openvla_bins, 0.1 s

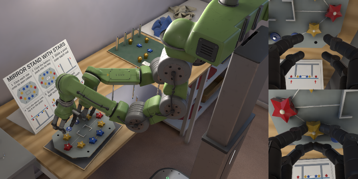R -236 122 1576, -22 71 67, -52 49 -70, 15, tips 18 -15 145, 18 17 145, -18 5 142, -18 -5 142. L -308 161 1432, -19 72 66, -50 51 -70, 34, tips 19 25 147, 18 -25 146, -18 -25 146, -18 25 147. Base. Camera 1172, 8 -77 -64

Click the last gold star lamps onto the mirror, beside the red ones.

128 124 125 128 128 128 30 129 127 128 128 130 128 128 130 128 128 126 128 128 128 128 128 128 128 67 128 128 128 128 128 128 128 128 128 128 128 128 128 128 128
